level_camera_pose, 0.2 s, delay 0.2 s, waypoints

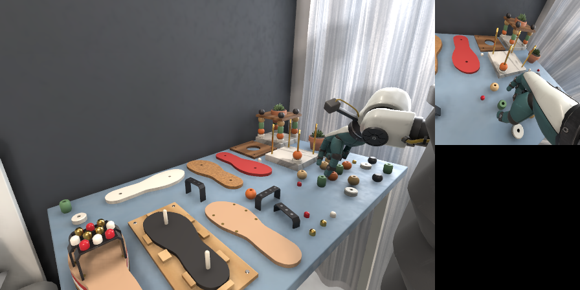R 289 283 591, -31 95 3, 11 0 99, 35, tips 15 12 125, 15 81 125, 6 43 74, -10 40 66, -22 39 60. Base. Camera 346, -1 33 94, 100 4 0
R572571398469595503511500599035t500500500i500500500m500500500r500500500l500500500 B500500500

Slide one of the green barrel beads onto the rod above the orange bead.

R573577398470595503511500599027t500506500i500493500r500501500 B501500499
